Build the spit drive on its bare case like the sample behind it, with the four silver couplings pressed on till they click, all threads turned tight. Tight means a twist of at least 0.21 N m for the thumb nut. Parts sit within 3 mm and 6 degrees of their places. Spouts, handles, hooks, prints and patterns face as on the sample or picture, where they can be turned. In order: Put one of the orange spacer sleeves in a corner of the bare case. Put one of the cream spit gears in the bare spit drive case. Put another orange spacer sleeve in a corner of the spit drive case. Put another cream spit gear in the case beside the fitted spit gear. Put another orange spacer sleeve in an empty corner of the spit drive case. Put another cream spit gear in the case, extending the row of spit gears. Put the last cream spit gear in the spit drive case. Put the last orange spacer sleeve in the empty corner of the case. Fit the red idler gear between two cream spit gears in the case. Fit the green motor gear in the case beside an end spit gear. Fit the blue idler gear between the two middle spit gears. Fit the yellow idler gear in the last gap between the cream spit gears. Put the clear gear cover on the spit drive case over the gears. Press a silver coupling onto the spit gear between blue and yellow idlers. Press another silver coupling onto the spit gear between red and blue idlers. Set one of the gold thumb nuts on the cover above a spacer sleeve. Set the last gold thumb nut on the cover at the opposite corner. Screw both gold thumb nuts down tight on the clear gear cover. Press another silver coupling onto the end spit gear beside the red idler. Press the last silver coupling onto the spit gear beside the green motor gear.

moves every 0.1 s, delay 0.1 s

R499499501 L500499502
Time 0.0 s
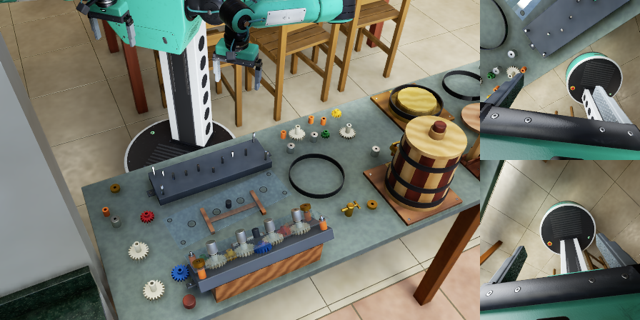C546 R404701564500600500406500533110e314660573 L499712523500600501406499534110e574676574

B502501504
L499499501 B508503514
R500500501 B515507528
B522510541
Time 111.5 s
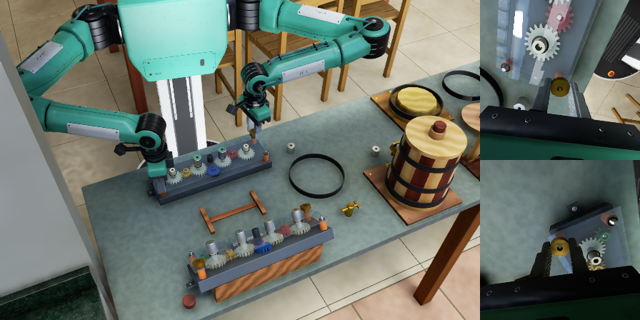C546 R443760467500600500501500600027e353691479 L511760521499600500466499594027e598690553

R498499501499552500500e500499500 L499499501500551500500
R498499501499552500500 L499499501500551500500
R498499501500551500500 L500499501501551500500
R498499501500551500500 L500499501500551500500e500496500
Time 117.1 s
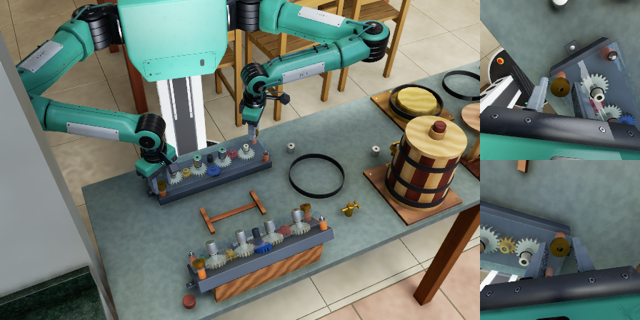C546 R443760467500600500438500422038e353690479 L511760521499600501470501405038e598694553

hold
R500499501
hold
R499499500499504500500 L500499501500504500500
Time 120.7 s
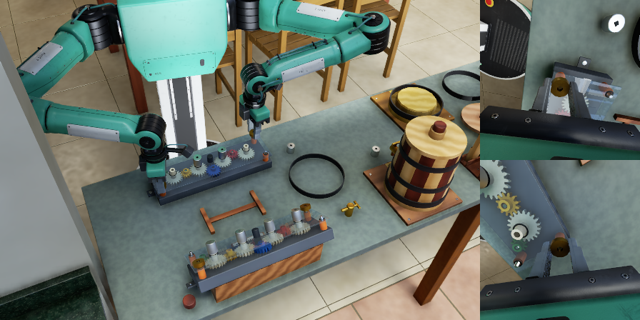C546 R443760467500600500511500401027e353692479 L511760521500600500546501411027e597687552

R499499500499499500511 L500500501500500500511
hold
hold
L499499501
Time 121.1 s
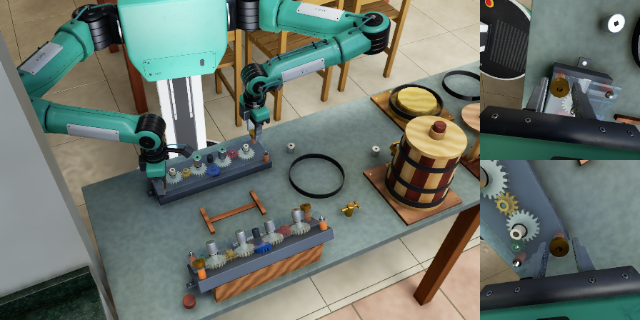C546 R443760467500600500511500401038e353692479 L511761521500600501545501411038e597687552

R500499502500488500500 L499498501500488500500e498497498
R500499501500467500500 L499499501500467500500
R499500501500454500500 L499499501500453500500
R499500501500450500500e500498500 L500499501500449500500
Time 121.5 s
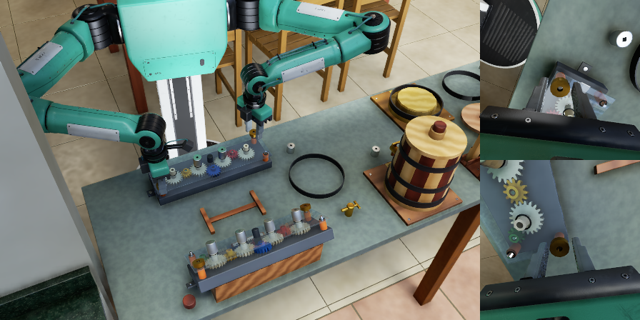C546 R443760467500600500551500414038e353692479 L511760521499600501579501438038e597687552

R500499501500449500500 L500499500500449500500e500500500
R500498501500449500500 L499499501500449499500
R499500501500449500500 L499499501500449499500
R499500501500449500500 L499500501500449500500
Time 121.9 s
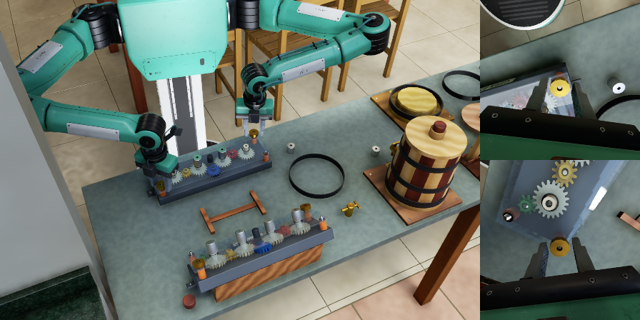C546 R443760467500600500594500466038e353691479 L511760521500600501600500502038e597687552

R500499501500449500500 L500500501499449500500e500501501
R500499501500449500500 L500499501500450499500
R499499501499449500500e500497500 L499499501500450499500
R499499500499449500500 L499499501500449500500
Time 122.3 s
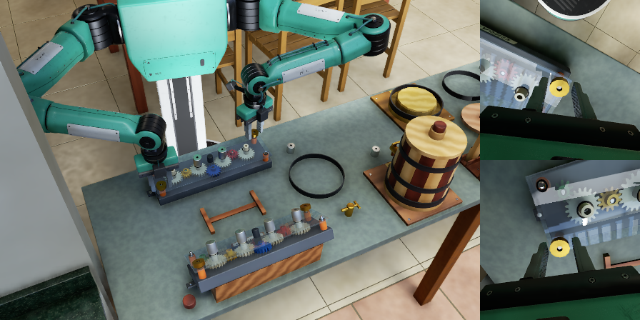C546 R443760467500600500586500552038e353691479 L511760521500600501562500578038e597689552

R500499501500449500500 L499499501500449500500
R500499501500449500500 L500499500500449500500e500501500
R499500501500449500500 L499500500500449500500
R499499501500449500500 L499499501500449499500
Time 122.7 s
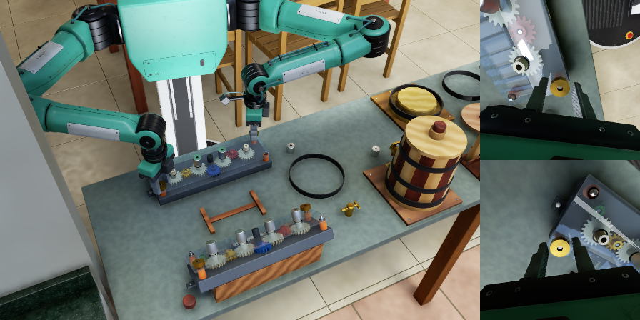C546 R443760467500600500524500597038e353691479 L511760521499600501488499599038e598690553

R499499501500449500500e500498500 L499499501500449499500
R499499500500449500500 L500500501500449500500
R500499500500449500500 L500499501500449500500e501501501
R500499501500450500500 L500499501500449499500
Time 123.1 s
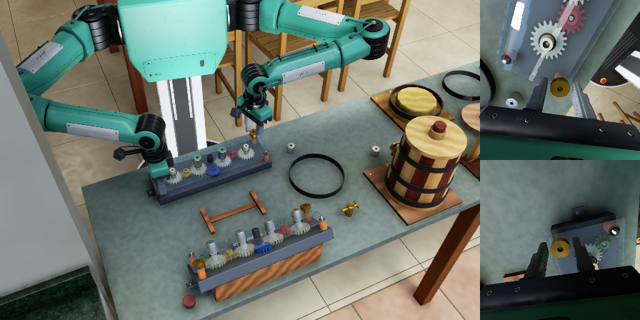C546 R443760467500600500448500586038e353690479 L511760521499600501421499562038e598692553

R499500501500449500500 L499500501500449499500
R499500501500449500500 L499500501499449500500
R500499501500449500500 L499499501499449500500e500502500
R500499501500449500500 L500499501500449500500
